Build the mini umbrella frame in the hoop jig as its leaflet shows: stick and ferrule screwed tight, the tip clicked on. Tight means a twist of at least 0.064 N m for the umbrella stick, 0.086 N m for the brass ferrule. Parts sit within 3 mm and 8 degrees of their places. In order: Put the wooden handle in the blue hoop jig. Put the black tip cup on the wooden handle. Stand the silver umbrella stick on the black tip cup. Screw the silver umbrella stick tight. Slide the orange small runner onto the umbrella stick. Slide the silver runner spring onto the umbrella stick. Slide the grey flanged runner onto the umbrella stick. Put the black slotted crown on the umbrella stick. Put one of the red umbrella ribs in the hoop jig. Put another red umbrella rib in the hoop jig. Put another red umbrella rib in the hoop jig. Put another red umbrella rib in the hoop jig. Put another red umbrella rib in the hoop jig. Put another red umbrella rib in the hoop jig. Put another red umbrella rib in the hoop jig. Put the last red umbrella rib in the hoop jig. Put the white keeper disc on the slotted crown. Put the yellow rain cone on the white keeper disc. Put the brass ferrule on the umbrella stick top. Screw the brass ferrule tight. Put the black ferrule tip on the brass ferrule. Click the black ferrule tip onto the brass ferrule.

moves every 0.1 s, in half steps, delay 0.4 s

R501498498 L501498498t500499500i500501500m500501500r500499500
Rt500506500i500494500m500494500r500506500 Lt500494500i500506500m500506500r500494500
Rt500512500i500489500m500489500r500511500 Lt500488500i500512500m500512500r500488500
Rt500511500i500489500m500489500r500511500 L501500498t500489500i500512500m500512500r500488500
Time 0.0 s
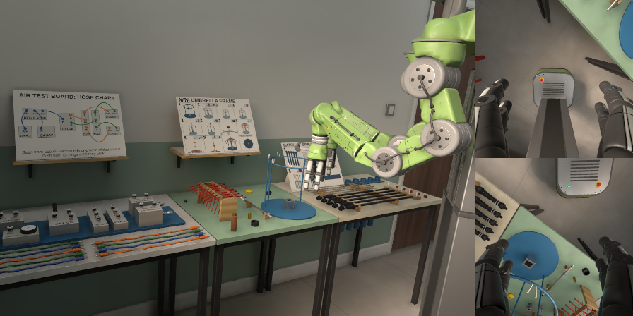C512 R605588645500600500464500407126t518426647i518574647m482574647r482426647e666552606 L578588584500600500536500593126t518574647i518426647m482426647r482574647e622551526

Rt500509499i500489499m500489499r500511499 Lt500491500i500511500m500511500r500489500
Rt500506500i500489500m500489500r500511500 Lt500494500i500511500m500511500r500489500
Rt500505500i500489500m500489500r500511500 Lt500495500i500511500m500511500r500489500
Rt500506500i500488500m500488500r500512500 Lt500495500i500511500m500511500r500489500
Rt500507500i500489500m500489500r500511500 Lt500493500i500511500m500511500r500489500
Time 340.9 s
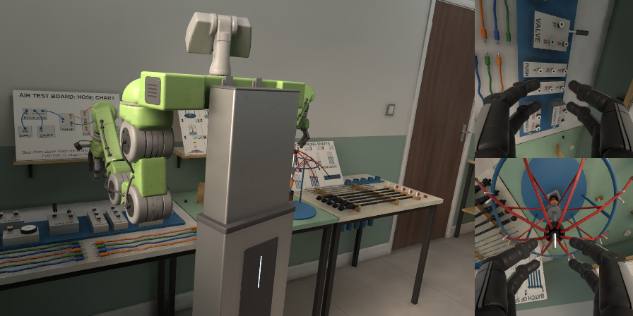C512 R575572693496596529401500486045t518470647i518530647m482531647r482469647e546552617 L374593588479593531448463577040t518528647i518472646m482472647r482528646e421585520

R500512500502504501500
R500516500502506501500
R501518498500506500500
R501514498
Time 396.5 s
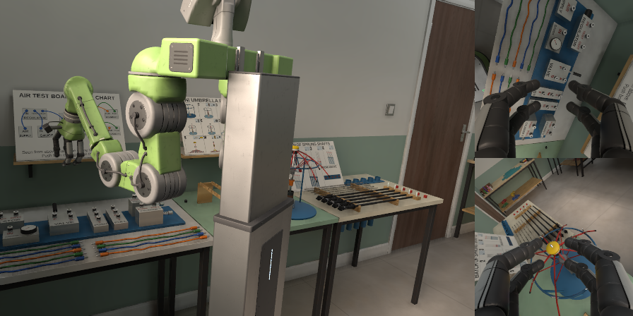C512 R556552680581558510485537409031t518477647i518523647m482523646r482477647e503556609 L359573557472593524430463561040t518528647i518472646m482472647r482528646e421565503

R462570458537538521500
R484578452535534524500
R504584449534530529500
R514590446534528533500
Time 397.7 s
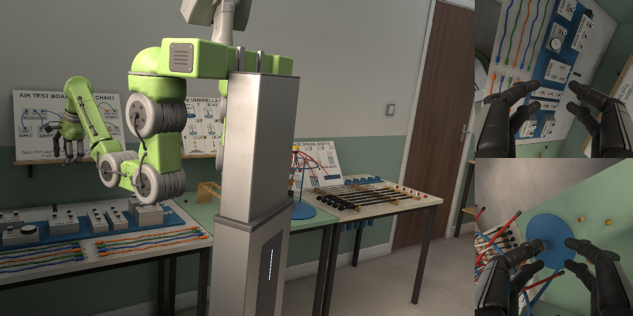C512 R539603656546588510413547487031t518477647i518523647m482523646r482477647e503586584 L359573557472593524430463561040t518528647i518472646m482472647r482528646e421565503

R468586491502532538500
R476568493501524531500
R482544495502516522500
R491520495
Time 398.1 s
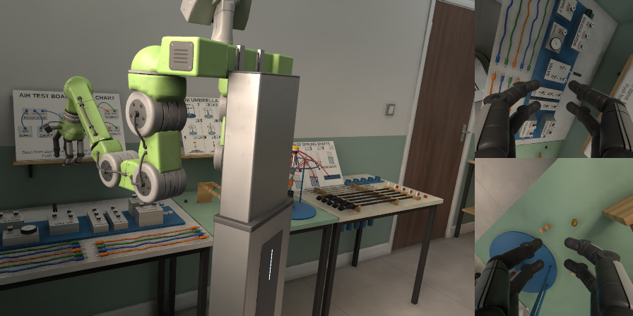C512 R531624654519598502402519511031t518477647i518523647m482523646r482477647e504589582 L359573557472593524430463561040t518528647i518472646m482472647r482528646e422565503

R498504496501502503500
hold
hold
hold
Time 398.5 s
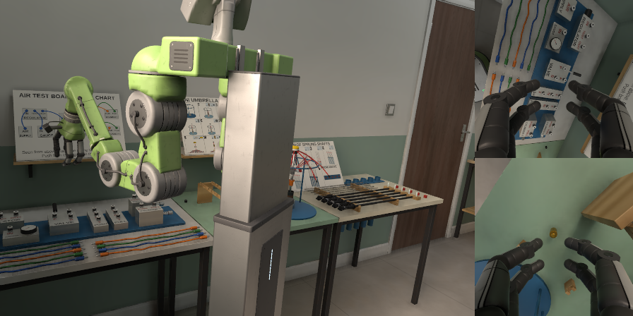C512 R525637653500600500404500527031t518477647i518523647m482523646r482477647e506595581 L359573557472593524430463561040t518528647i518472646m482472647r482528646e422565503

hold
R503498499
hold
R501500498
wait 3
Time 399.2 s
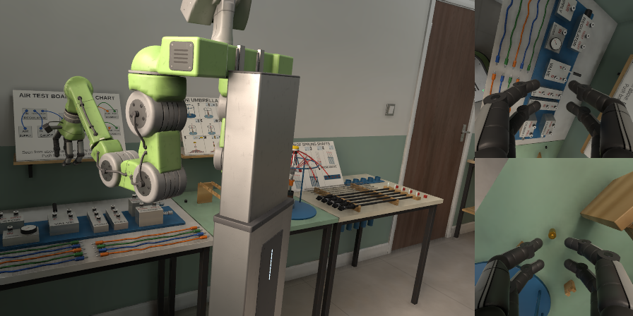C512 R525638653500600500404500527031t518477647i518523647m482523646r482477647e506596581 L359573557472593524430463561040t518528647i518472646m482472647r482528646e422565503

R501512498
R502526497
R502540497
R502544497
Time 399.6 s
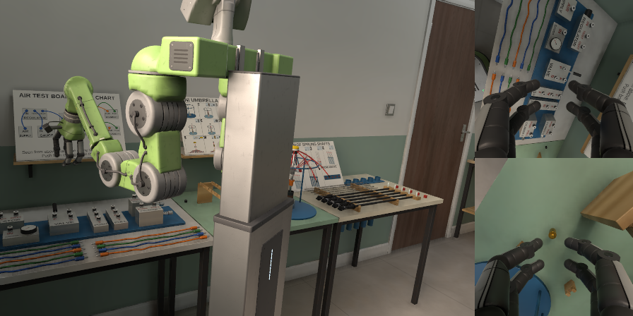C512 R525638653500600500404500527031t518477647i518523647m482523646r482477647e506596581 L359573557472593524430463561040t518528647i518472646m482472647r482528646e422565503

R501534498
R501522498
R501510498
hold
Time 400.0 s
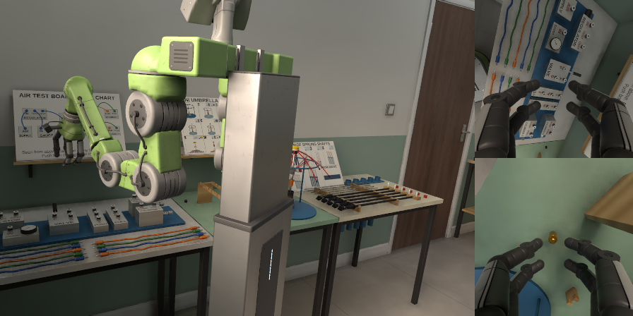C512 R525644653500600500404500527031t518477647i518523647m482523646r482477647e506598581 L359573557472593524430463561040t518528647i518472646m482472647r482528646e422565503

hold
Rt500504499i500497500m500498500r500503500
Rt500506499i500495500m500495500r500505500
Rt500506500r500505500
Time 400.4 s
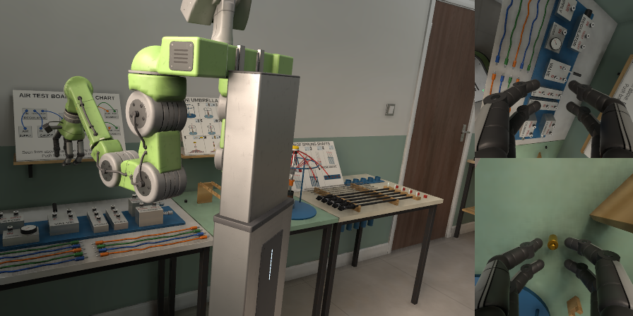C512 R526649653500600500404500527031t518477647i518523647m482523646r482477647e506599580 L359573557472593524430463561040t518528647i518472646m482472647r482528646e422565503

Rt500505500i500495500m500495500r500505500
Rt500504500i500495500m500495500r500505500
Rt500505500i500495500m500495500r500505500
Rt500505500i500495500m500495500r500505500
Rt500502500i500495500m500495500r500505500
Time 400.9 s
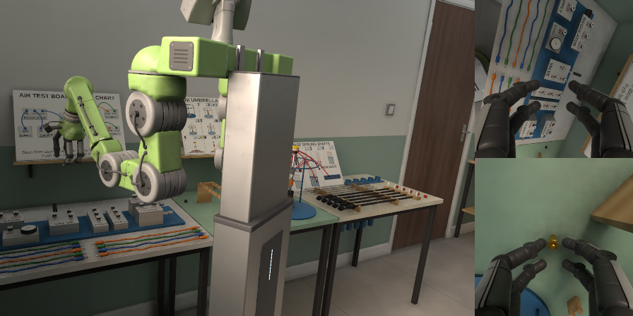C512 R526649653500600500404500527021t518483647i518519647m482519646r482481647e505599580 L359573557472593524430463561040t518528647i518472646m482472647r482528646e422565503

Rt500499500i500500499m500495500r500505500
Ri500500499m500495500r500505500
Rm500495500r500505500
Rm500495500r500505500
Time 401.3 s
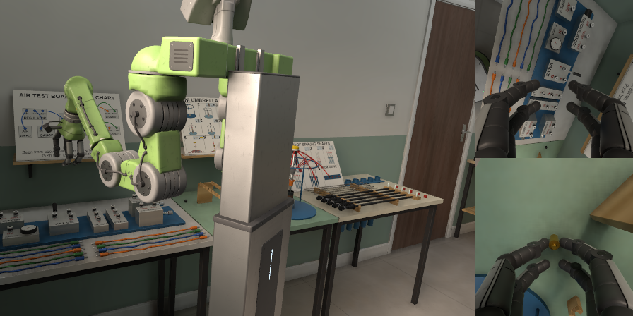C512 R526649653500600500404500527012t518487647i518515647m482514646r482487647e505599580 L359573557472593524430463561040t518528647i518472646m482472647r482528646e422565503

Rt500502500m500497500r500502500
Rt500507497i500492497m500493496r500508496
Rt500512495i500484494m500486492r500515492
Rt500515493i500479491m500481489r500520489
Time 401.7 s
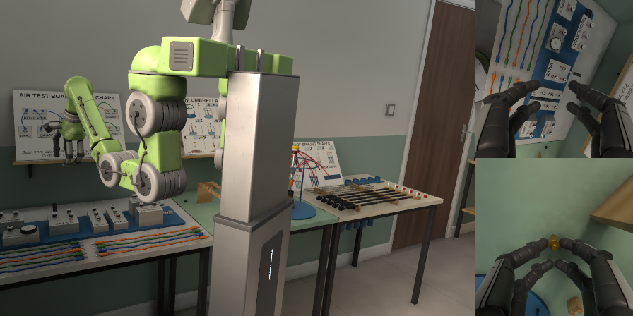C512 R526649653500600500404500527014t518485647i518515647m482508647r482492647e505599580 L359573557472593524430463561040t518528647i518472646m482472647r482528646e422565503

Rm500482491r500518490
hold
Rt500513494
hold
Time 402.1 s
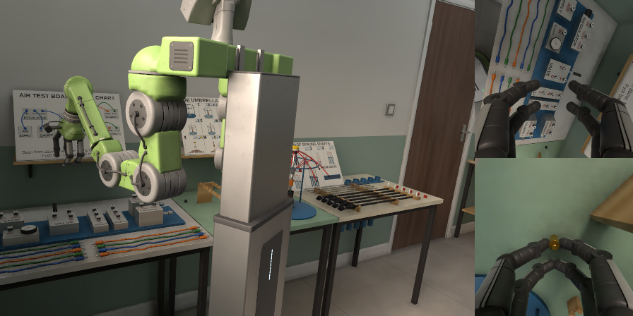C512 R526649653500600500404500527010t518488646i518514646m482506645r482495646e505599580 L359573557472593524430463561040t518528647i518472646m482472647r482528646e422565503

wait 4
R501490498
R501476498
R502452497501498498500
R506432497500492496500
R516416500498480487500
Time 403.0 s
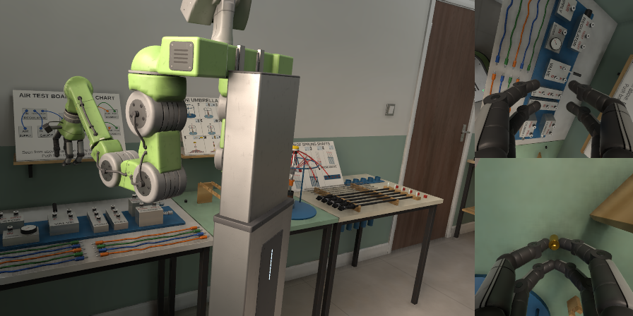C512 R526649653500600500404500527010t518488646i518513646m482506645r482495646e505599580 L359573557472593524430463561040t518528647i518472646m482472647r482528646e422565503

R524406502497468480500
R530402503496458475500
R536400505494452469500
R538400506495450468500
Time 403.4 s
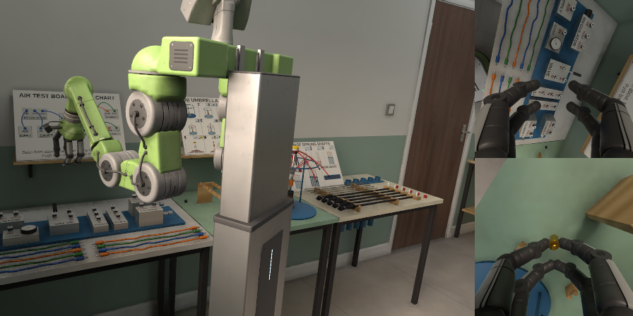C512 R527638653503600501403502523010t518488646i518513646m482506645r482495646e506597581 L359573557472593524430463561040t518528647i518472646m482472647r482528646e422565503

R538400506495450468500
R537402507498450471500
R531402515502452476500
R523404529510452487500
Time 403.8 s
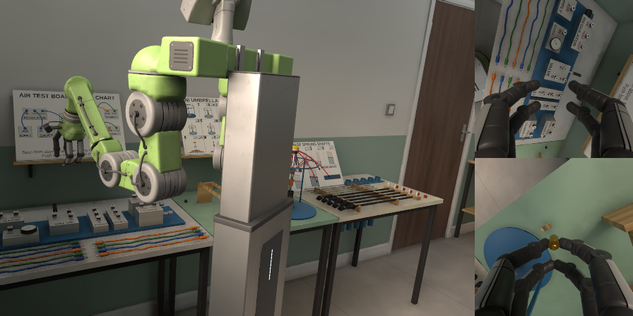C512 R534617654522598502403522492010t518488646i518513646m482506645r482495646e505588583 L359573557472593524430463561040t518528647i518472646m482472647r482528646e422565503

R517408544515454497500e512464519 Le500502500
R512408555520454505500
R510410559522454510500
R512418553518452508500
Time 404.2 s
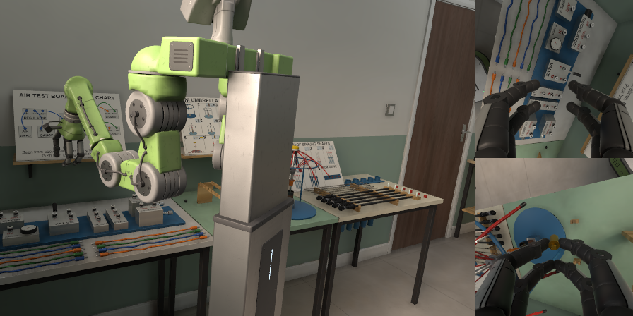C512 R541597658537592514417539460010t518488646i518513646m482506645r482495646e505580584 L359573557472593524430463561040t518528647i518472646m482472647r482528646e422565503

R515426547511452504500
R521448535499452497500
R531468522490450490500
R536480514484448484500
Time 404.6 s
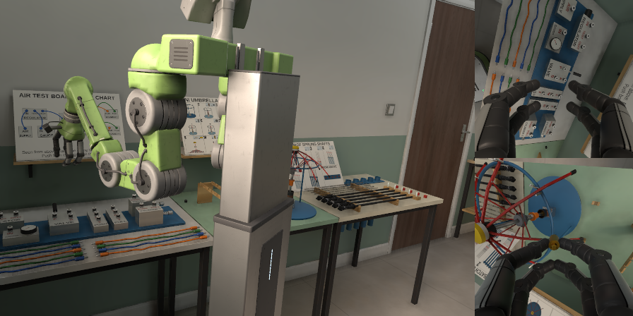C512 R543578670525590536433543439010t518488646i518513646m482506645r482495646e509572590 L359573557472593524430463561040t518528647i518472646m482472647r482528646e422565503

R537484512483448481500
R536488509481450480500
R536488509480450479500
R536486509479448481500
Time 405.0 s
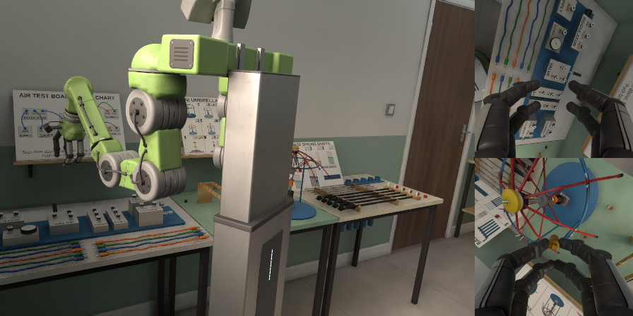C512 R548569677514591540461542418010t518488646i518513646m482506645r482495646e516563598 L359573557472593524430463561040t518528647i518472646m482472647r482528646e421565503

R535488508478448485500
R533488507480448491500
R531488506479446497500
R529488505477446501500
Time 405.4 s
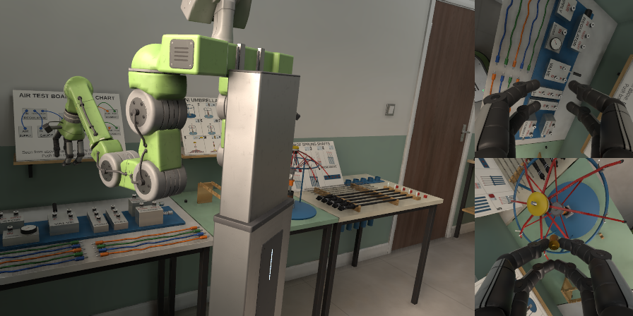C512 R556566680513594531500531405010t518488646i518513646m482506645r482495646e520553603 L359573557472593524430463561040t518528647i518472646m482472647r482528646e421565503

R529488505477446503500
R529490505477448503500e534456545
R527490506479452504500
R519490504485462503500e521470535
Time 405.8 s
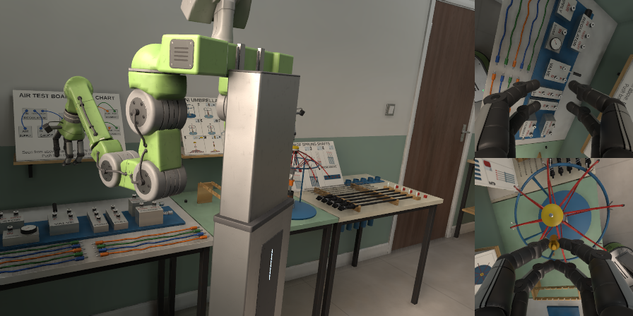C512 R562565682507598519538515409010t518488646i518513646m482506645r482495646e525540608 L359573557472593524430463561040t518528647i518472646m482472647r482528646e421565503

R512490500490474501500e513478521 Le500502500
R505494498496486500500
hold
hold
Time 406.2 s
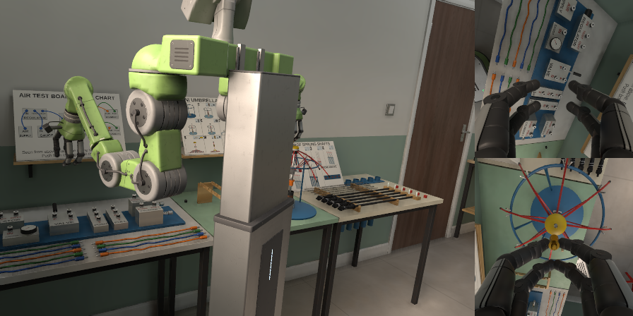C512 R567563683501600505565503425010t518488646i518513646m482506645r482495646e532528617 L359573557472593524430463561040t518528647i518472646m482472647r482528646e421565503

hold
R506500501
R513504505
R517506507
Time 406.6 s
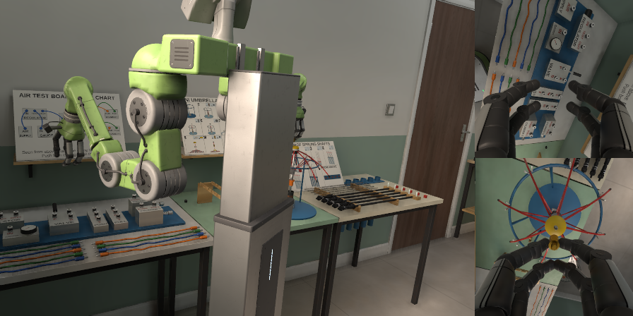C512 R569562683499600500575500433009t518488646i518513646m482506645r482495646e533525620 L359573557472593524430463561040t518528647i518472646m482472647r482528646e421565503

R515508506
R510506503
R504508498
R500506496
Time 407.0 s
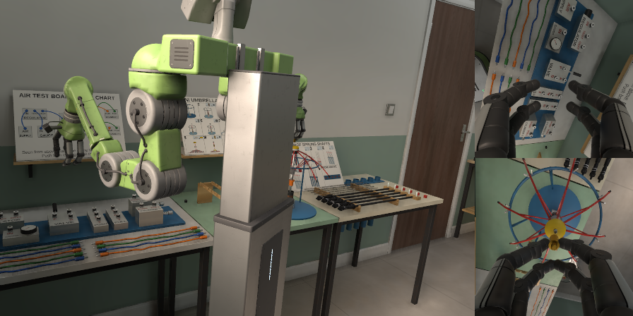C512 R570563685499600500574500433009t518488646i518513646m482506645r482495646e534525621 L359573557472593524430463561040t518528647i518472646m482472647r482528646e421565503

R500506496
hold
R501502498
hold
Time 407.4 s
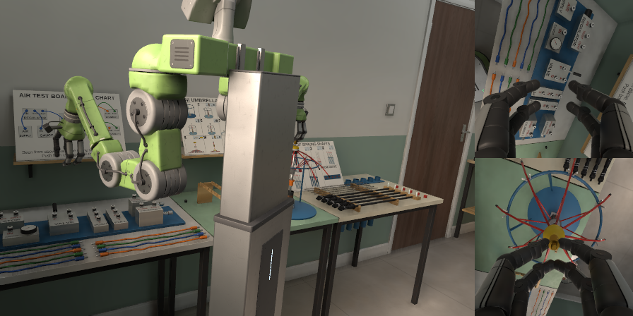C512 R572565686499600500574500433009t518488646i518513646m482506645r482495646e536526622 L359573557472593524430463561040t518528647i518472646m482472647r482528646e421565503

hold
R500498496
hold
hold
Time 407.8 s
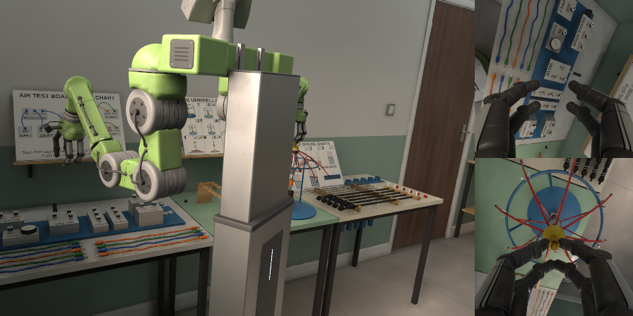C512 R572566686500600500574500433009t518488646i518513646m482506645r482495646e536528622 L359573557472593524430463561040t518528647i518472646m482472647r482528646e421565503

hold
R502498497
R500500496
R500500496
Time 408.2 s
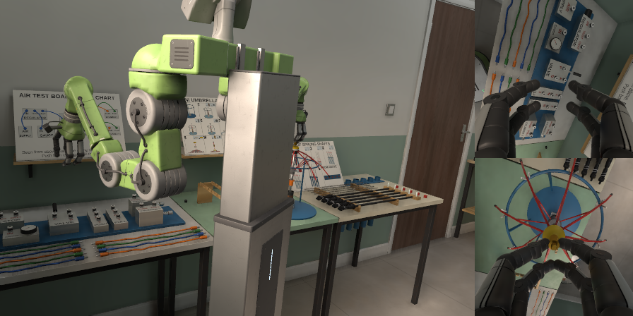C512 R572566686500600500574500433010t518488646i518513646m482506645r482495646e535528622 L359573557472593524430463561040t518528647i518472646m482472647r482528646e421565503

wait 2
R501500498
R501500498500508500500t500514494i500478489m500481489r500520489
R496500502500548500500t500515493i500476488m500479488r500522488
R491500508500592500500
R492500514500616500500t500516493r500522487e504516518
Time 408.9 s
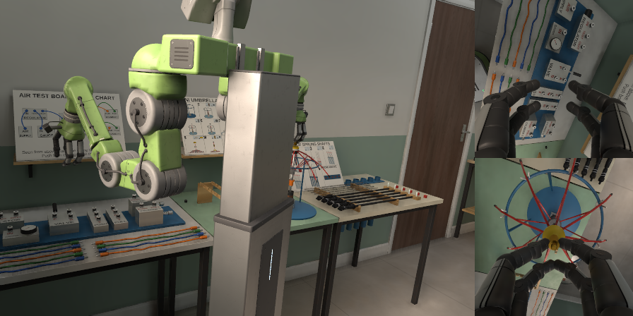C512 R572567686500600500574500433009t518488646i518513646m482506645r482495646e535528622 L359573557472593524430463561040t518528647i518472646m482472647r482528646e421565503

R496500516500622500500e504504518
R501500514500620500500e505498516
R504500514502620501500e507496516
R508500514502620501500e510496515
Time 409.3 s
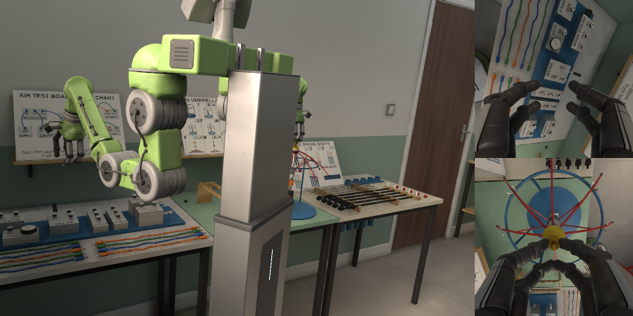C512 R571567687500600500538500408009t518488646i518513646m482505645r482495646e535530623 L359573557472593524430463561040t518528647i518472646m482472647r482528646e421565503

R512500511502620501500e510496515
R514500508500620500500e512494511
R518500505500622500500e513494510
R518500501502622501500e512496507
